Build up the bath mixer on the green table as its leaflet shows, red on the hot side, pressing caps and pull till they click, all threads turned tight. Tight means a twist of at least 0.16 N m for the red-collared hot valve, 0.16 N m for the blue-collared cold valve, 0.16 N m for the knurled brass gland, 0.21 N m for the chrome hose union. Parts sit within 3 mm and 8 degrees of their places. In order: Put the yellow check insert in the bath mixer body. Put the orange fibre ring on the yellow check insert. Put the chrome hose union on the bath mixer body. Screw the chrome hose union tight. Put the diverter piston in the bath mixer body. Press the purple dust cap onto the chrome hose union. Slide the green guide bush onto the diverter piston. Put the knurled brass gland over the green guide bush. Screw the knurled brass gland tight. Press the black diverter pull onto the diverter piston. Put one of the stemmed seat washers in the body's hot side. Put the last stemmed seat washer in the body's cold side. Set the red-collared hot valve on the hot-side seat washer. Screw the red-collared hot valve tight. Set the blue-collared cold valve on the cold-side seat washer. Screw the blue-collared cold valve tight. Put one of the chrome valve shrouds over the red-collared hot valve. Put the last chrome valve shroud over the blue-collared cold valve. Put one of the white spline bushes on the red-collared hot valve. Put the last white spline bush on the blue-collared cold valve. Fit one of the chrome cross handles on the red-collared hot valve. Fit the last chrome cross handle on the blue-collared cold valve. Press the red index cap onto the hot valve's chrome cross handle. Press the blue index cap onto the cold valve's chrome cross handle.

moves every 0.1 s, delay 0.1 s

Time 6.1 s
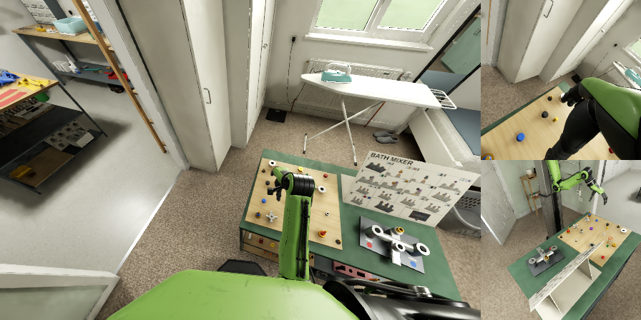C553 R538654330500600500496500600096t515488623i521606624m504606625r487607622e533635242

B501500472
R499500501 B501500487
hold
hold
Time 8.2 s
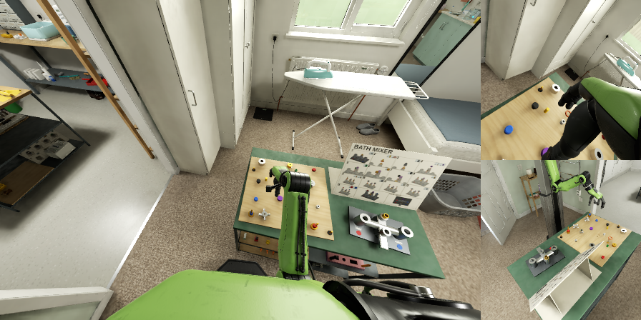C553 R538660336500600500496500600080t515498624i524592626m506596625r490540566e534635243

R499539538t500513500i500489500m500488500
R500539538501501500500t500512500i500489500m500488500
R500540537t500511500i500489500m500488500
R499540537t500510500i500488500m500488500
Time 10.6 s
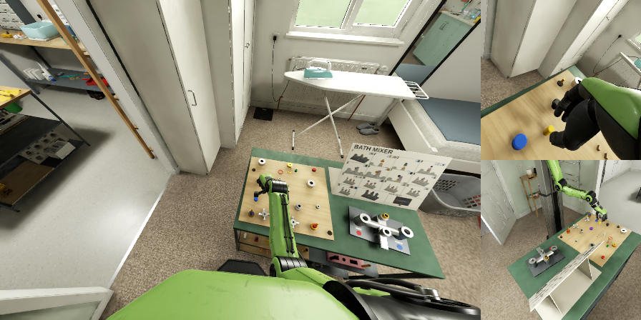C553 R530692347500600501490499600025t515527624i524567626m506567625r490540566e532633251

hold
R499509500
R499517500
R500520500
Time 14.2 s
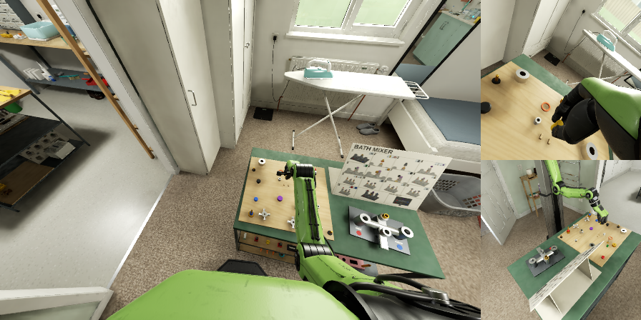C553 R565673358500600500527500596004t515536625i524555626m506555625r490542558e553630261

R549480514500515499500
R549479514500514499500
R549479514500514499500
R548479514500514500500
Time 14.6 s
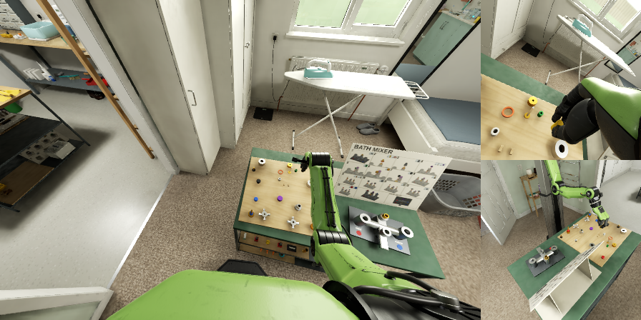C553 R582666362500600500544500590004t515536625i524555626m506555625r490542557e562626266

R548479514500514500500
R549479514500513500500
R548480513500512500500
R542482511500510500500
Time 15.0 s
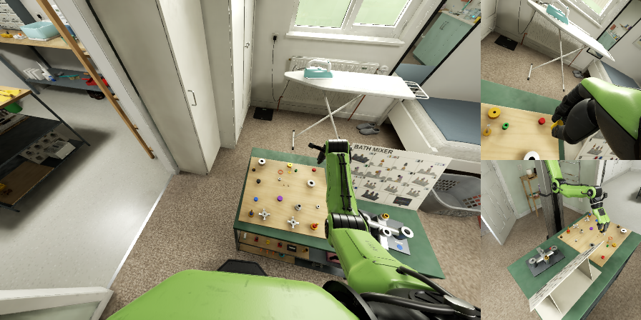C553 R602658368500600500560500580004t515536625i524555626m506555625r490542557e571617275

R533485508500507500500
R519491504500504499500
R508496501
hold
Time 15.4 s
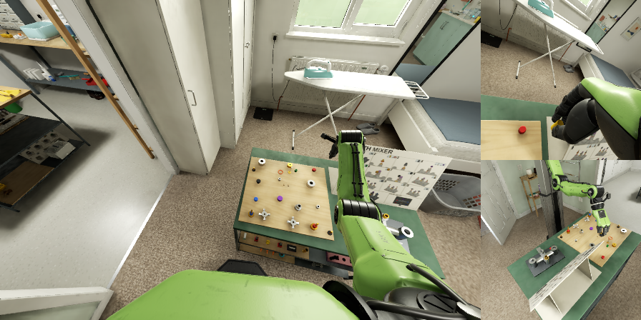C553 R613653371500600500567501574004t515536625i524555626m506556625r490542557e577609282

hold
B500500499
B500500491
B500500477
R500500499 B500500460
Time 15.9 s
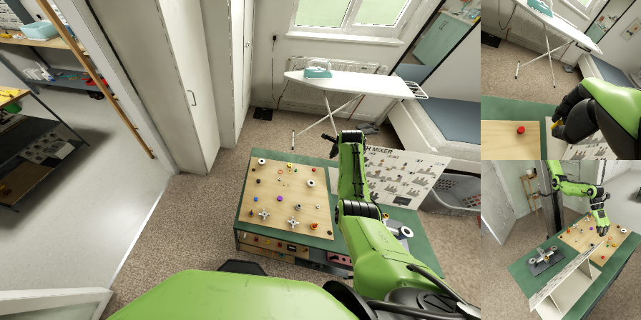C553 R614653371500600500567500574004t515536625i524555626m506556625r490542557e578609280

R501500498 B500500446
B500500435
R501500499 B500500428
B500500426
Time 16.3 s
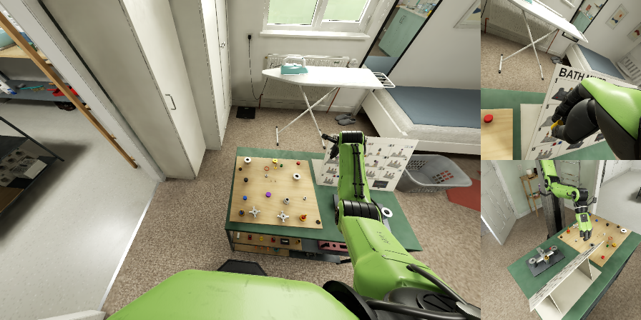C553 R614653371500600500567500574004t515536625i524555626m506555625r490542557e577610281

B500500427
B500500433
B500500442
Rt502509497 B500500456
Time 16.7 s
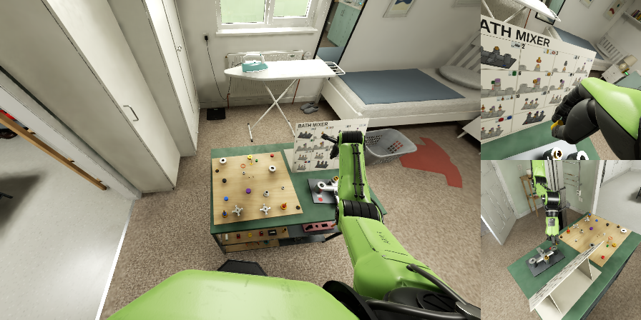C553 R614653371500600500568500574004t515536625i524555626m506555625r490542557e578610280

R499499501 B500500471
hold
R498500502500500500500
R498500501
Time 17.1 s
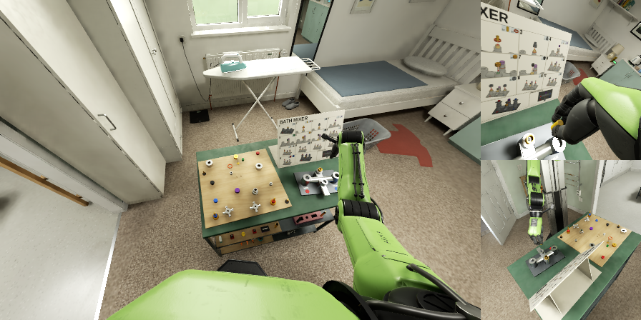C553 R614653371500600500567500574004t515536624i524555626m506556625r490542557e577609282

hold
hold
hold
hold
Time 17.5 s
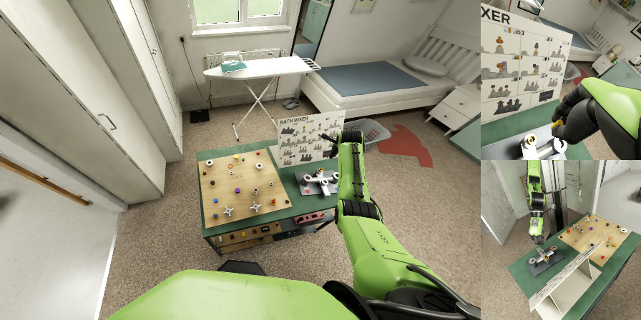C553 R613653371500600500567500574004t515536624i524555626m506556625r490542557e577609282

hold
hold
R500504500e500504500
R500511500e500512500
R500520500e500520500
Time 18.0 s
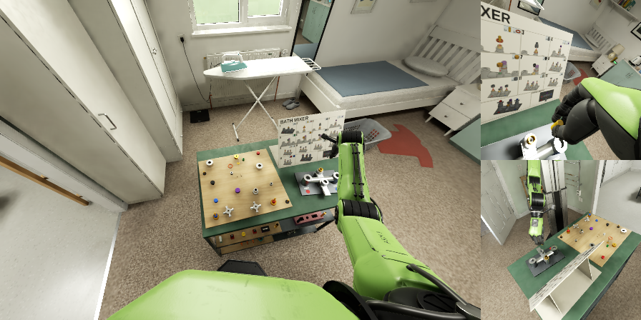C553 R614653371500600500567500574004t515536624i524555626m506556625r490542557e577609282

R500526500e500523500
R500529500e499523500
R499526500e499522500
R499522500e500522500
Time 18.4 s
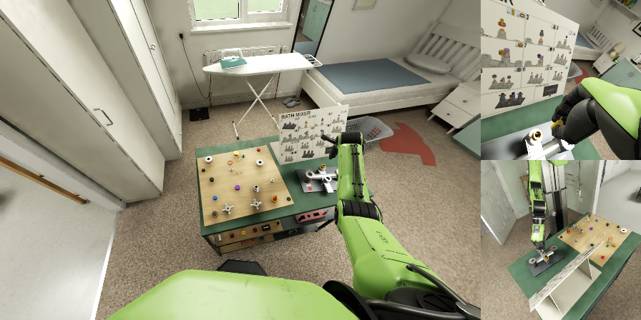C553 R614655371500600500567500574004t515536624i524556626m506556625r490542557e577608281

R499520500e500522500
R500521500e500522500
R500521500e500522500
R500518500e500522501
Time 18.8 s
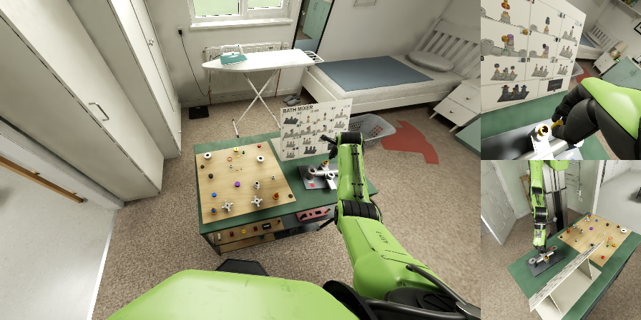C553 R613654371500600500567500574004t515536624i524555626m506556625r490542557e577608282

R500511500e501517501
hold
hold
hold
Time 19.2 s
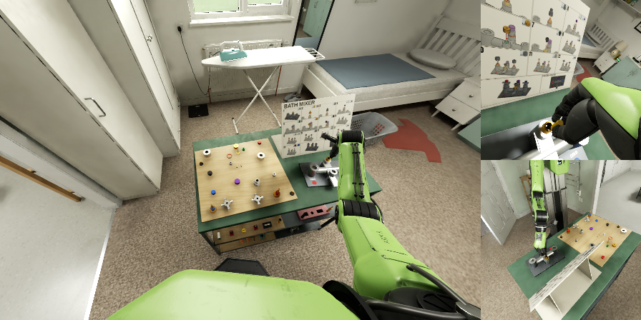C553 R613652371500600500567500574004t515536624i524556626m506556625r490542557e577609282

R499501500
hold
R499502501
R500503502500499500500
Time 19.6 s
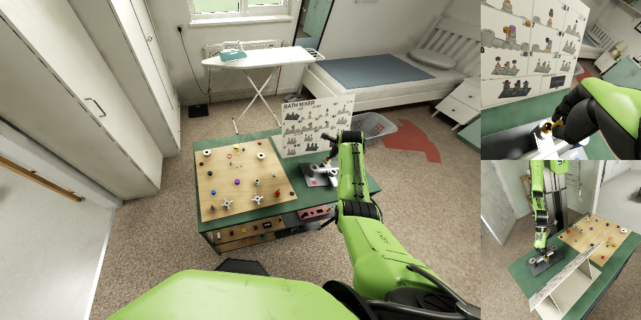C553 R613653371500600500567500574004t515536624i524556626m506556625r490542557e577609282

R499504503
R499505503500499500500
R499505503500499500500
R500505502
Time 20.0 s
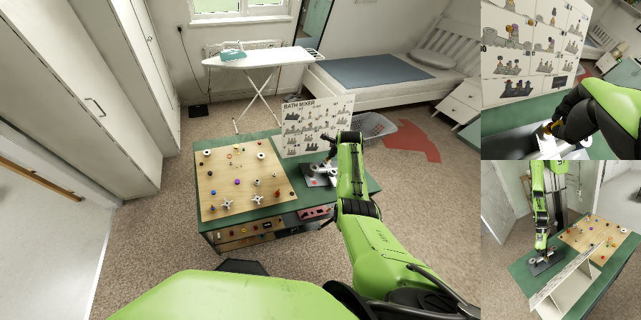C553 R613655372500600500566500575004t515536624i524556626m506556625r490542557e576609283

R500506501
R500506500
R500506500500499500500
R500506500
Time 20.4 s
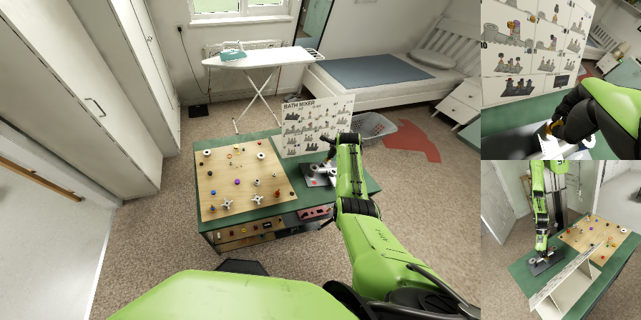C553 R613657373500600500566500575004t515536624i524556626m506556625r490542557e576609283

R499507500
R499504500
hold
hold
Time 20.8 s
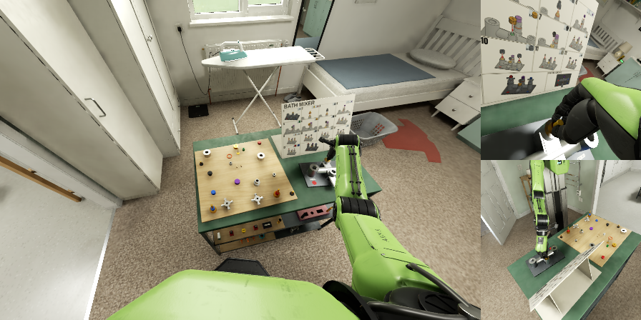C553 R613659373500600500565500576004t515537624i524556626m506556625r490542557e576609283

Rt501504499i500497499m500498499
Rt500501500i500499500m500499500
Rt500499500i500501500m500501500
Rt500497500i499503500m500503500
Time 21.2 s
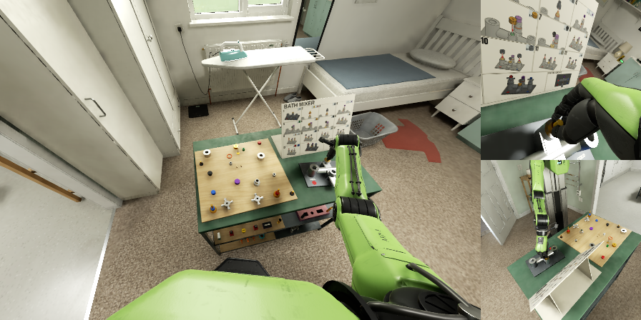C553 R613659373500600500565500576006t515536624i525556626m506557625r490542557e576609283

Rt500496500i500504500m500504500
R500500500t500494500i500508500m500507500r500499501
Rt500495500i500508499m500509500r500499505
Rt500496500i499505499m500507500r500498506
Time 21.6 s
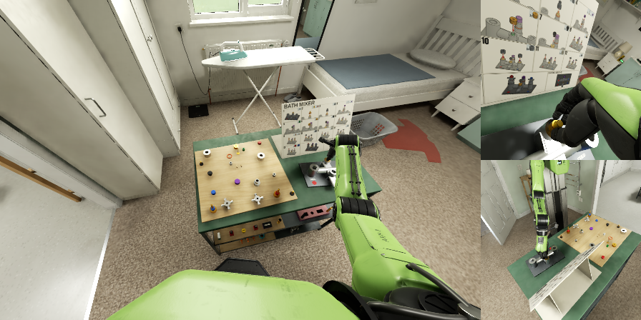C553 R613659373500600500565500576016t515531624i524563626m506562625r490542558e576609283

Rm500502500r500499506
Rr500499504
R500494500
R500480500500501500500
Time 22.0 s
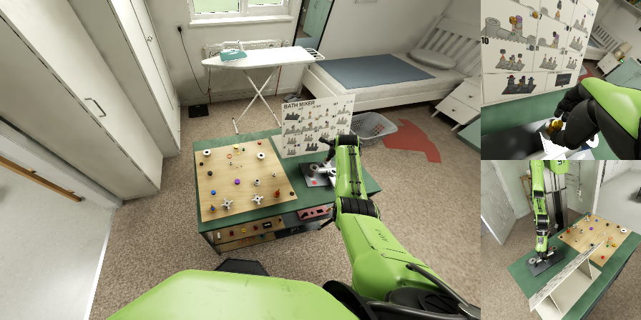C553 R613659373500600500565500576023t515528624i523566625m506566625r490540565e576609283

R500464500500503500500r500500501
R500452500500503500500
R500449500500503500500
R500454500500502500500
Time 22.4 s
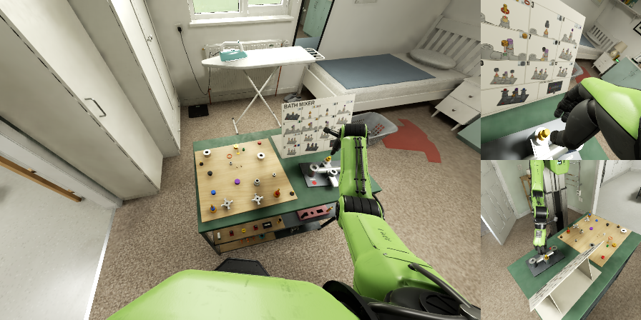C553 R613643373500600500568500573023t515528624i523566625m506566625r490540566e577607284

R500466500500502500500
R500483500
R500495500
hold
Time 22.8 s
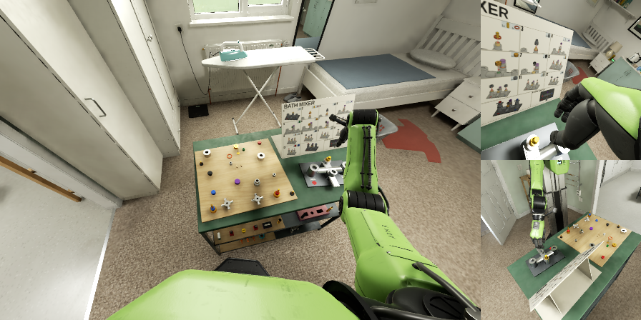C553 R613632373500600500570500572023t515528624i523566625m506566625r490540566e579604286

hold
B500500503
B500500513
B500500529
R498500501 B500500547
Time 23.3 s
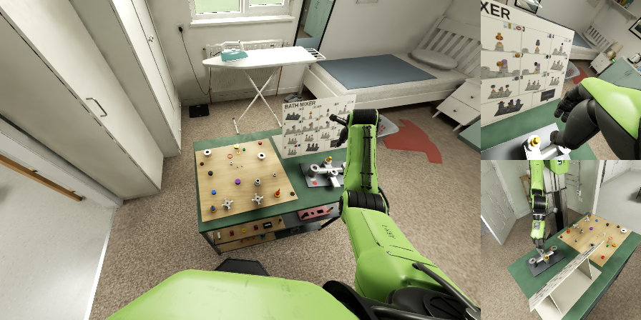C553 R613632373500600500570500572023t515528624i523566625m506566625r490540566e579604286

B500500560
R498500501 B500500568
B500500571
R499500500 B500500568
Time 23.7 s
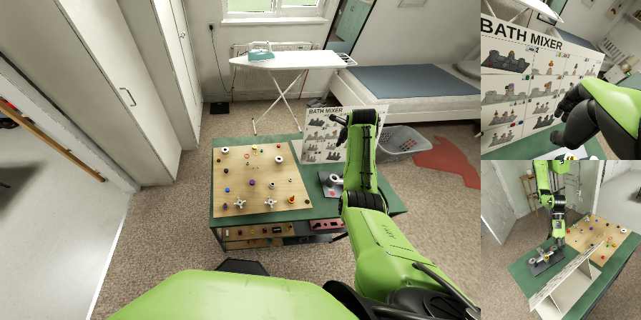C553 R613632373500600500570500572023t515528624i523566625m506566625r490540566e579604286

R499500500500500500500 B500500561
R500500500 B500500549
B500500533
R501499499 B500500515
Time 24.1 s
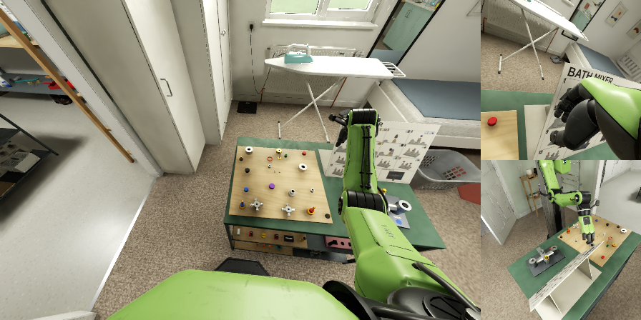C553 R613632373500600500569500572023t515528624i523566625m506566625r490540566e579604286

R502499498
hold
hold
hold
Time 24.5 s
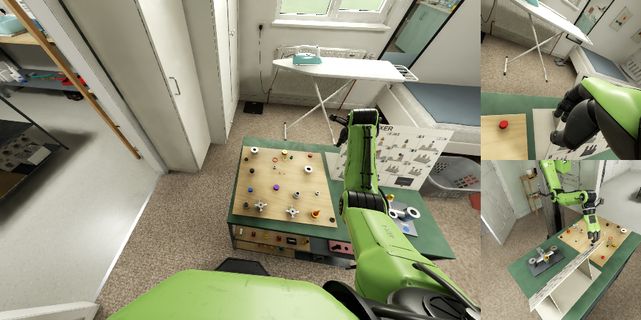C553 R613632373500600500570500572023t515528624i523566625m506566625r490540566e579604286

hold
R500500500500500500500t500499500i500501501
Rt500492502i500510503m499492495
Rt500478502i497524502m499480478
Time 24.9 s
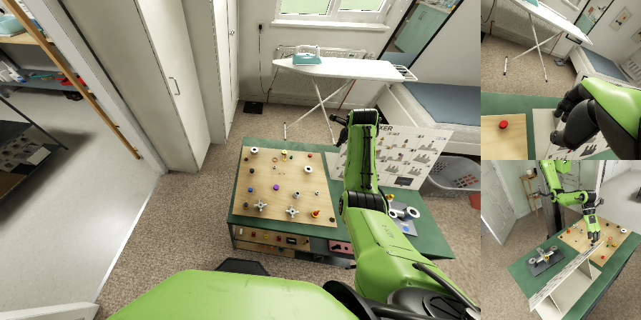C553 R613632373500600500570500572023t515528624i523566625m506566625r490540566e579604286

Rt500468500i495532499m500478460
Rt500468497i495529496m502488459
Ri494517496m501496475
Ri496508497
